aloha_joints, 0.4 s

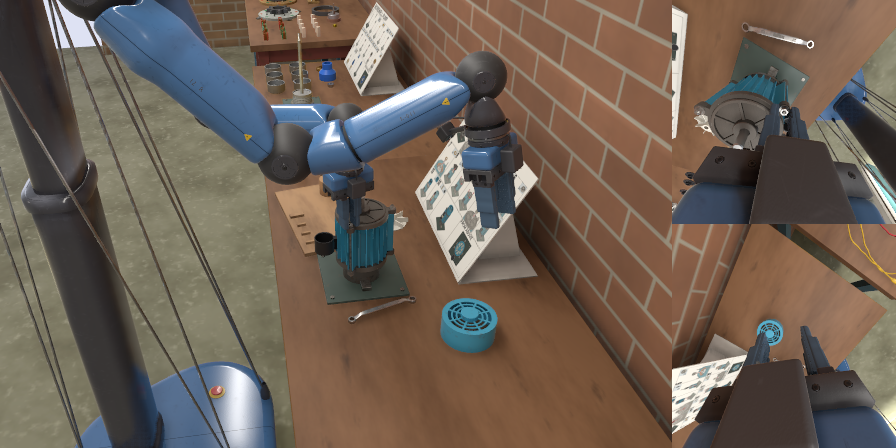R joints 8 36 83 -10 -107 36, 652 -334 366, 17 -19 -97, -74 -67 0, 46. L joints -36 16 85 0 -100 -35, 451 -52 195, 1 0 -100, -95 -32 -1, 15. Torso joints 829. Base. Camera 284 -1138 906, 11 83 -55, 99 -14 -2
[-0.627, 0.281, 1.477, -0.001, -1.750, -0.614, 0.16, 0.139, 0.628, 1.445, -0.178, -1.868, 0.625, 0.49, 0.829, 0.000, 0.000, 0.000]

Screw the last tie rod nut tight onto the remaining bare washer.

[-0.636, 0.290, 1.464, -0.004, -1.753, 0.322, 0.16, 0.139, 0.627, 1.446, -0.178, -1.868, 0.625, 0.49, 0.829, 0.000, 0.000, 0.000]
